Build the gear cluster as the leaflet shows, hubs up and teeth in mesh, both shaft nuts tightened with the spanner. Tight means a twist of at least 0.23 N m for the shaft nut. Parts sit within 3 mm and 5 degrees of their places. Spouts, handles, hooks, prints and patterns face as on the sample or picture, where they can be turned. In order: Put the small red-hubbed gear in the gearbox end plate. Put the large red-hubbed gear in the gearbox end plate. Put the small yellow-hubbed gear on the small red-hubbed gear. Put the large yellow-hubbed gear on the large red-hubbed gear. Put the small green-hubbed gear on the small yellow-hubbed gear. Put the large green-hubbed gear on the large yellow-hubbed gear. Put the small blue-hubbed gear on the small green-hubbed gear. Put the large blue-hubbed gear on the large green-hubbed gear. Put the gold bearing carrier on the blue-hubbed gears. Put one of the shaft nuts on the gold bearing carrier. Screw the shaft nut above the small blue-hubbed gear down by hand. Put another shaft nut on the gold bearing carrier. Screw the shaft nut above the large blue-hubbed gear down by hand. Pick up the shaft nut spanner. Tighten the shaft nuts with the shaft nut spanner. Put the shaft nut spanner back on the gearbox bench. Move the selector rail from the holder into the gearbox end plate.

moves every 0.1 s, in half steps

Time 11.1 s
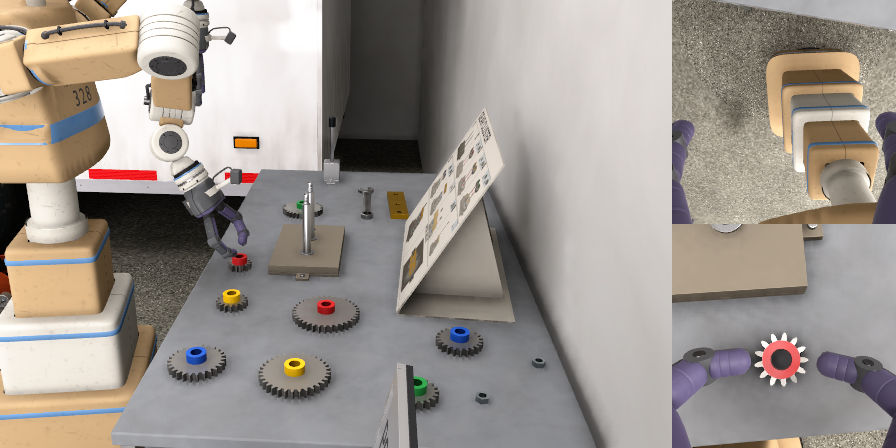C521 R454634554552585490482500402042t500471630i500529631e433536528 L421580654500600500512500401126t500575646i500426647e393497700

R500520500
R500524500i500495500
R500518500i500495500e502530489
Rt500501500i500495500
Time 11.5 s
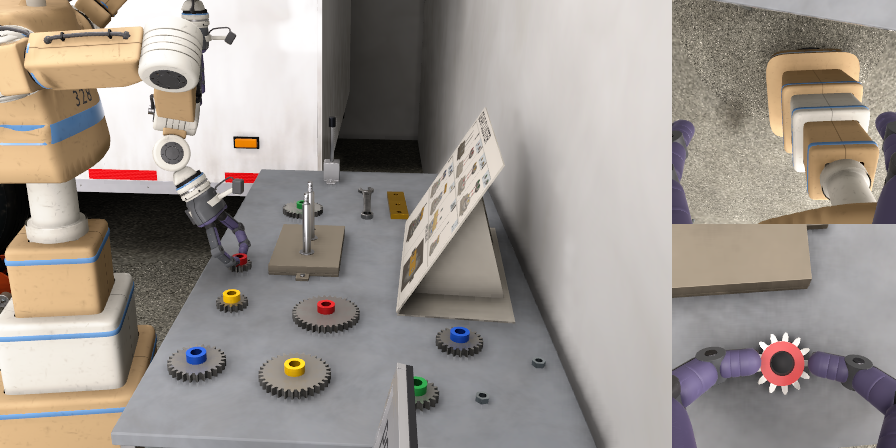C521 R455639554552585490482500402029t500477630i500522631e434541527 L421580654500600500512500401126t500575646i500426647e393498700

Rt500497500i500495500
Ri500495500
Rt500502499i500496498
Rt500509496i500489494
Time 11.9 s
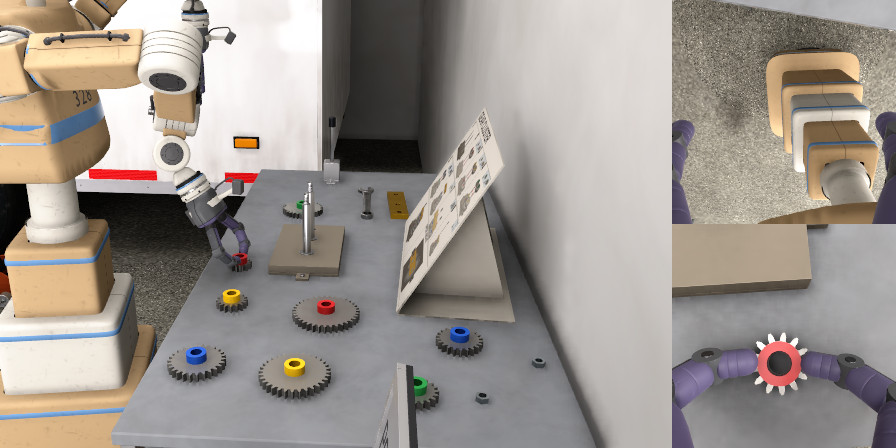C521 R455639554552585490482500402026t500476630i500518630e434541527 L421580653500600500512500401126t500575646i500426647e393498700

Rt500514493i500482489
Rt500513493i500481488
Rt500513495i500482491
Rt500509497i500487494
Rt500506498i500491496
Ri500490496
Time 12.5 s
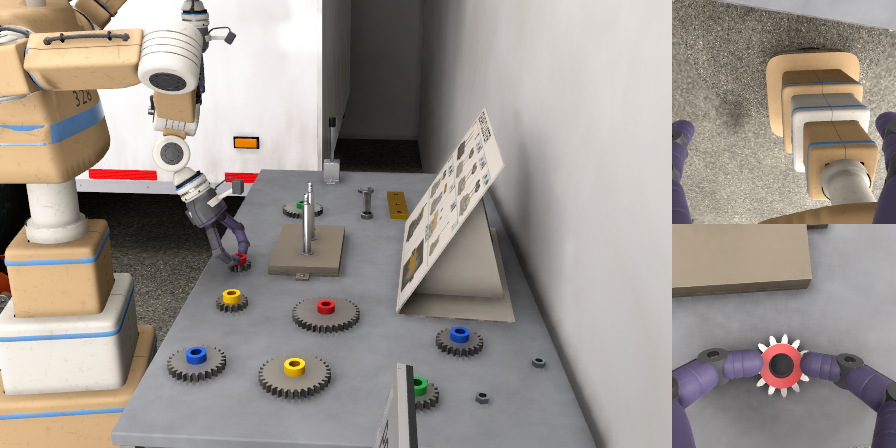C521 R455639554552585490482500402023t500479630i500518630e434541527 L421580654500600500512500401126t500575646i500426647e393498700

R497488500
R499474501
R500454503t500507498i500490496
R506434505500502500500
